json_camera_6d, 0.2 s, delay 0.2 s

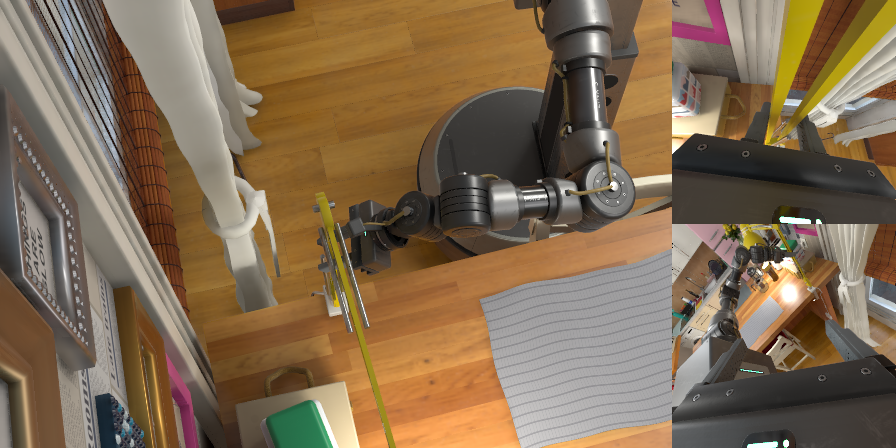R 122 -660 1922, 2 99 10, -89 -3 46, 110. L -16 51 1891, -75 30 59, -5 -91 40, 36. Camera 2977, -5 -42 -91
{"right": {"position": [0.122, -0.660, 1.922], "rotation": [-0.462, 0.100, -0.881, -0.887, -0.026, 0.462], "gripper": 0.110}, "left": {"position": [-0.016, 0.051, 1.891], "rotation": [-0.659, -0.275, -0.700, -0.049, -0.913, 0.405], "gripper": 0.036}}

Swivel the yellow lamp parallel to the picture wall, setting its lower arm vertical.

{"right": {"position": [0.127, -0.661, 1.921], "rotation": [-0.459, 0.099, -0.883, -0.888, -0.028, 0.459], "gripper": 0.110}, "left": {"position": [-0.007, 0.047, 1.885], "rotation": [-0.652, -0.284, -0.703, -0.038, -0.914, 0.404], "gripper": 0.076}}
